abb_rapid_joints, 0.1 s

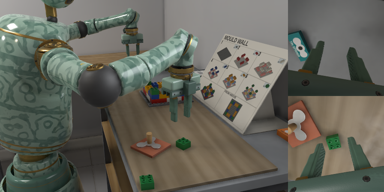R joints 107 83 -82 114 136 -122 -33, 441 -427 102, -1 1 -100, 96 26 0, 41. L joints 105 59 -77 91 135 -127 -21, 560 366 115, 0 -1 -100, 99 -14 1, 41. Torso joints 185. Base. Camera 63 -1149 459, 32 88 -34, 93 -35 -3
T_ROB_R: MoveAbsJ [106.7,83.5,-81.6,113.9,136.4,-121.7,-32.6], vmax, fine, tool0;
T_ROB_R: g_MoveTo 41.5;
T_ROB_L: MoveAbsJ [105.0,58.7,-77.3,90.9,134.8,-126.6,-20.7], vmax, fine, tool0;
T_ROB_L: g_MoveTo 41.5;
Set_torso [185.2];
Set_base [0.0,0.0,0.0];

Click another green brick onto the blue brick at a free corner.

T_ROB_R: MoveAbsJ [102.9,86.4,-82.2,112.3,130.4,-116.3,-41.6], vmax, fine, tool0;
Set_base [-0.2,0.0,0.0];
